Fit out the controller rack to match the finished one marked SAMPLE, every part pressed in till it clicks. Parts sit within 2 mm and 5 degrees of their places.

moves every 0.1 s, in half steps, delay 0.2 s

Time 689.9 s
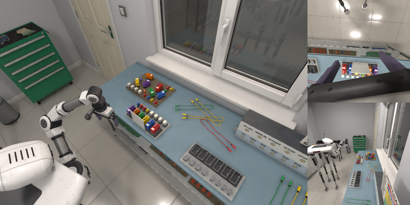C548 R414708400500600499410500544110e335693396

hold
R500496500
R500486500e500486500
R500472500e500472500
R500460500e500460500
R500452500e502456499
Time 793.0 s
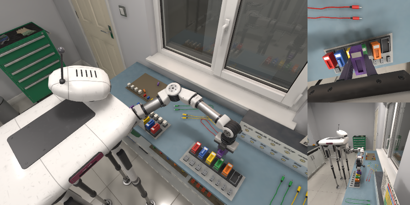C548 R579749360498600500572501430030e516688424

R557540415
R543564442499498498500
R528574464
R516566485
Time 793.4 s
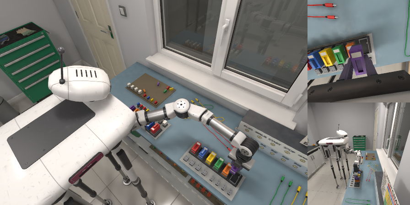C548 R590757341499600501572501431030e522696400

R508548494
R503528500
R501514502
hold
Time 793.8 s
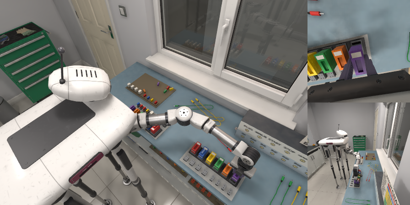C548 R592768339499600500573501431030e523702397

hold
R501500502
hold
hold
R498502501
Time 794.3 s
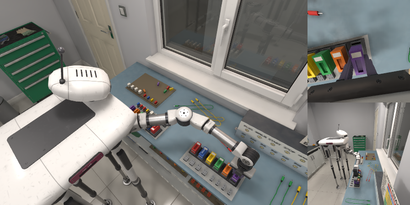C548 R592769339499600500573501431030e523702397

R498506501501500502500
R500508503
R500510500
R500512500
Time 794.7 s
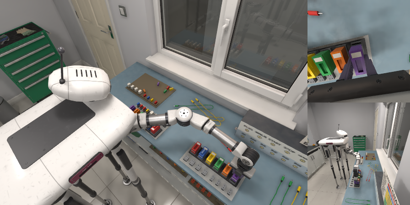C548 R592770340498600501573502431030e523703397

R500514500
R500516500
R498520501
R497524500
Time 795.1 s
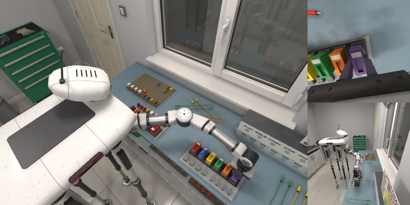C548 R592772340499600501573501431030e524704397

R497528500
R497528500
R497528500
R498524501
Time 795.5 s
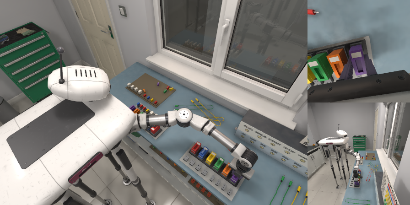C548 R592774340500600501573501431030e524705397

R498522501
R498512501
R498504501
R498500501
hold
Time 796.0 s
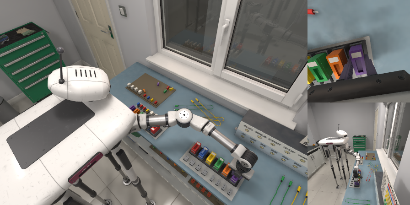C548 R592774340500600501573501431030e524705397

hold
hold
hold
R498500501498500501515
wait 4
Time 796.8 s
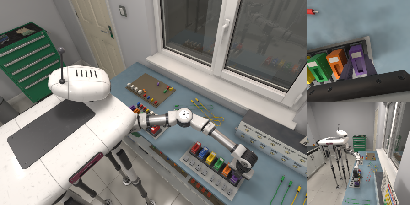C548 R592774340500600501573501431035e524705397

hold
hold
hold
R499494498
R499484498
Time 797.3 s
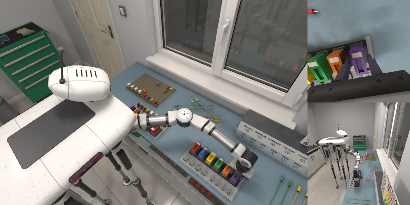C548 R592774340499600501573501431045e524705397

R500466500
R500452503
R496448511
R489454524
